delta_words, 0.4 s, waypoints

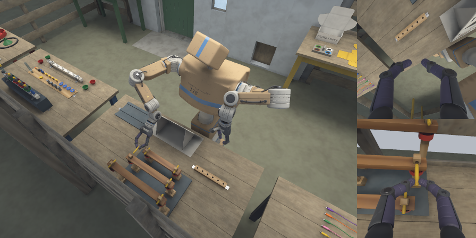R -303 1136 665, -47 57 -67, -82 -1 57, 5, tips 0 -11 146, 0 11 146. L 213 996 620, 2 100 -4, -39 5 92, 20, tips 0 19 146, 0 -18 147. Base. Camera 2200, -3 79 61, 100 4 0

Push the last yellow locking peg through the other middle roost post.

R down 4 near 2 tipaway 0 close 5t500509496i500489495 L right 0 tipaway 0 open 1t500500500i500500500 B500500500
